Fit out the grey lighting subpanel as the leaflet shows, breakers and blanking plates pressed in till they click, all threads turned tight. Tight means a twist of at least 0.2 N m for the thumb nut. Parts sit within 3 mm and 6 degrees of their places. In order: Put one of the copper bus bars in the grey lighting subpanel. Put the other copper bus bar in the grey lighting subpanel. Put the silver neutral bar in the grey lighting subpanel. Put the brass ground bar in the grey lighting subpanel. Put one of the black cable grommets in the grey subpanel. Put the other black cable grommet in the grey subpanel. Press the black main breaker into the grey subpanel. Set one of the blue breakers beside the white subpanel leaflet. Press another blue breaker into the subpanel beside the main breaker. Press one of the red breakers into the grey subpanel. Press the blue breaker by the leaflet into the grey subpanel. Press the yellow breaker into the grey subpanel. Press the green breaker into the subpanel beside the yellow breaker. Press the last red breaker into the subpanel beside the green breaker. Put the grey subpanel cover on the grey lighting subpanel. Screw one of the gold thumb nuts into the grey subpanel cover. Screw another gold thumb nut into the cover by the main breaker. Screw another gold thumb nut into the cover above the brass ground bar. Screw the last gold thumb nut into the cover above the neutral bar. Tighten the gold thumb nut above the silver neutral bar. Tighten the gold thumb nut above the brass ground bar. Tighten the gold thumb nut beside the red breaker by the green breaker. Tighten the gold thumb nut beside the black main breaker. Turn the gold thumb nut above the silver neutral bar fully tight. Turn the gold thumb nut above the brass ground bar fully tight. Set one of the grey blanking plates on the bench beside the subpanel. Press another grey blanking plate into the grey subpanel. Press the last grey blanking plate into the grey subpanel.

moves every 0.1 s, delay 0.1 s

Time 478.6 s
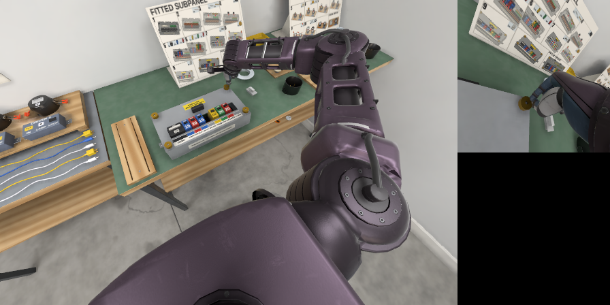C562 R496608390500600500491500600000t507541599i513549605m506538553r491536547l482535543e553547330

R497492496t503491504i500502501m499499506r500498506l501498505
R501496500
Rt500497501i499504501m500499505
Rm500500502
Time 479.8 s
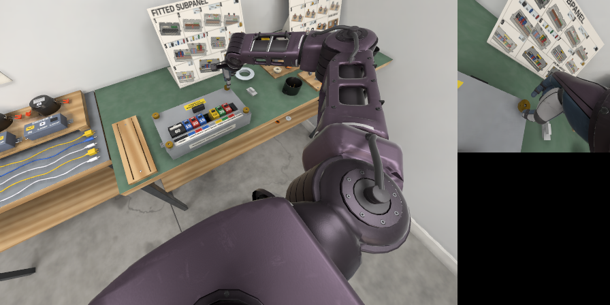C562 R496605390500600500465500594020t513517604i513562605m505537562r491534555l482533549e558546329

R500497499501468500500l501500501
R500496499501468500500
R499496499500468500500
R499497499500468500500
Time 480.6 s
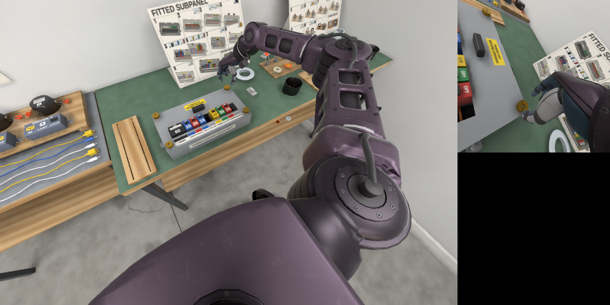C562 R496603390500600500406500533021t512516604i513562605m505537562r491533556l482533550e554552330

R499500499500472500500
R499506499500482500500
R499511498501492500500
R500508498
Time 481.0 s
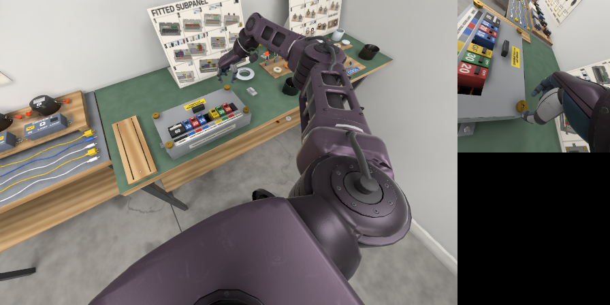C562 R496605390500600500400500502021t512516604i513562605m505537562r491533556l482533550e546555332

hold
hold
hold
hold
R500506499e497501502
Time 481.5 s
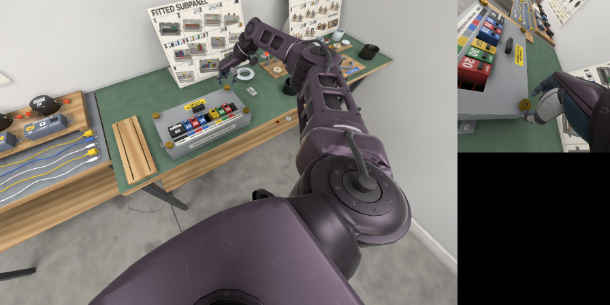C562 R496606390500600500400500501021t512516604i513562605m505537562r491533556l482533550e546555332

R500512499e496504501
R500512499e497505500
R500508498e498503501
Re499501501
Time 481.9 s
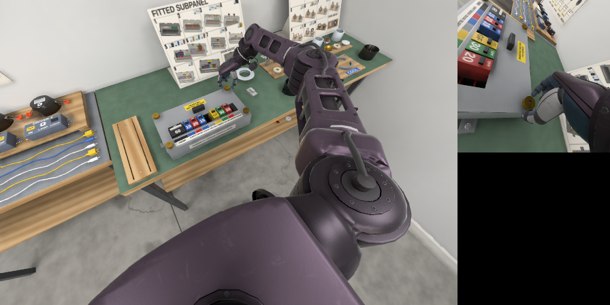C562 R496611390500600500400500501021t512516604i513562605m505537562r491533556l482533550e545557332

hold
R499499499
hold
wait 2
Rt500512500i500488500
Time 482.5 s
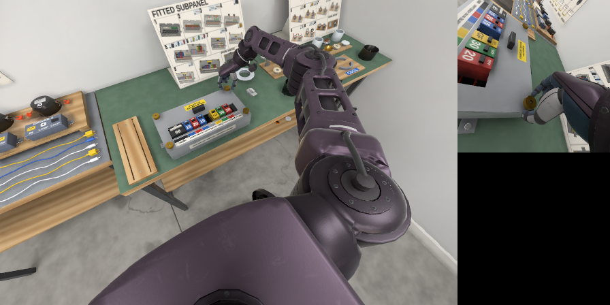C562 R496612390500600500400500501021t512516604i513562605m505537562r491533556l482533550e545557332

hold
Rt500511500i500489500
Rt501509497i502490496r500500499l500500499
Rt503522491i505476490m500500497r500500498l500500498
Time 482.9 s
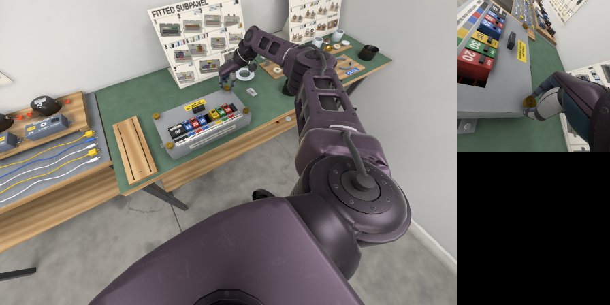C562 R496611390500600501400500501011t512523605i512556606m505537562r491533556l482533550e545557332

Rt505534483i507466481r500500497
Rt505534483i503467481l500500498
Rt505534483i496468481m500500497r500500497l501500498
Rt508533483
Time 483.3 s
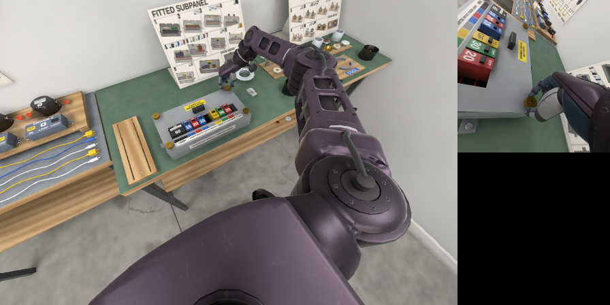C562 R496612390500600500400500501008t509525604i515554605m505537559r491533553l482533548e545557333

R500499501500500500500t510534483i504468482m500500497r500500498l501500498
Rm500500497r500500498l500500498
hold
Rt511534482m500500498r500500498l500500498
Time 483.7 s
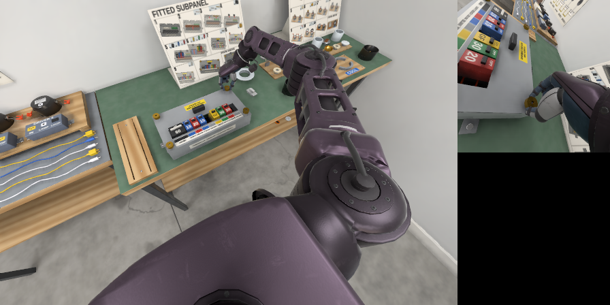C562 R496612390500600500400500500008t509525604i515554605m505537555r492533550l482533545e545557333

R499499501500502500500
R499499501500510500500m500501498r500501498l500501498
R499499501501519500500
R500498501501524500500
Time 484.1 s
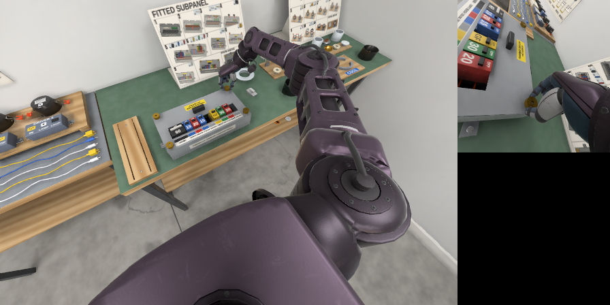C562 R496612390500600500401500512009t508524604i515553605m505538553r492534548l482534543e549557332

R500498501501524500500t514535482r500501499l500501499
R500499502501523500500
R500498503501522500500t518535482i504469483r500501499
R501498503501521501500
